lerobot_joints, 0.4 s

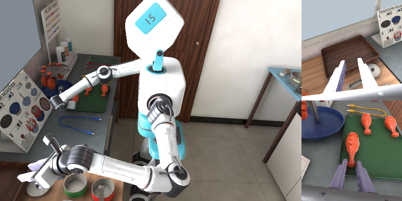R joints 81 -11 -127 27 -98 100 -46, 570 -209 844, -5 -75 -66, -100 6 0, 26. L joints 115 100 -94 98 -74 62 -21, 494 517 1127, 76 -24 -60, -30 -95 0, 35. Torso joints 362. Base. Camera 161 998 1793, -7 -81 -58, -100 1 10
{"right_j1.pos": 80.9, "right_j2.pos": -11.5, "right_j3.pos": -127.2, "right_j4.pos": 27.0, "right_j5.pos": -97.6, "right_j6.pos": 99.7, "right_j7.pos": -46.2, "right_grip.pos": 20, "left_j1.pos": 115.5, "left_j2.pos": 99.9, "left_j3.pos": -93.5, "left_j4.pos": 98.2, "left_j5.pos": -73.9, "left_j6.pos": 61.8, "left_j7.pos": -20.6, "left_grip.pos": 28, "t1.pos": 362.1, "forward.pos": 0.0, "left.pos": 0.0, "turn_left.pos": 0.0}

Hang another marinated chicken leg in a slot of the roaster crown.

{"right_j1.pos": 88.6, "right_j2.pos": 3.0, "right_j3.pos": -117.1, "right_j4.pos": 48.4, "right_j5.pos": -96.8, "right_j6.pos": 96.9, "right_j7.pos": -40.6, "right_grip.pos": 18, "left_j1.pos": 115.5, "left_j2.pos": 100.0, "left_j3.pos": -93.6, "left_j4.pos": 98.2, "left_j5.pos": -73.9, "left_j6.pos": 61.7, "left_j7.pos": -20.6, "left_grip.pos": 28, "t1.pos": 362.7, "forward.pos": 0.0, "left.pos": 0.0, "turn_left.pos": 0.0}
